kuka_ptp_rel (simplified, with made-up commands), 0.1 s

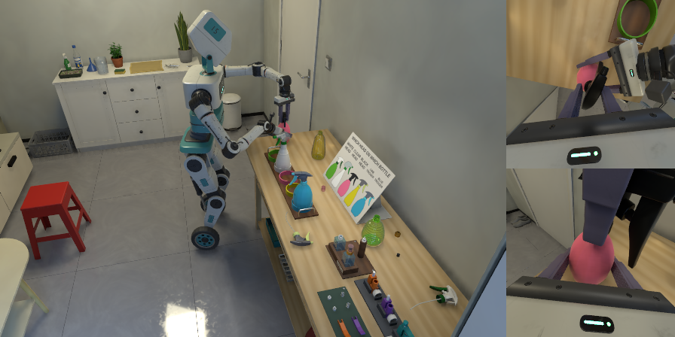R joints 40 32 -61 103 -141 41 12, 536 25 56, 53 64 -56, 77 -63 0, 87. L joints 93 7 -87 67 -89 94 7, 528 13 162, 0 1 -100, -80 -60 0, 40. Torso joints 381. Base. Camera 466 -2089 1239, -6 82 -57, 100 6 -2

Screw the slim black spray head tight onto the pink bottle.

R: GRIP(81.2)
L: PTP_REL {A1 0.04, A2 0.14, A3 -0.06, A4 0.36, A5 -0.06, A6 -0.15, A7 12.08}
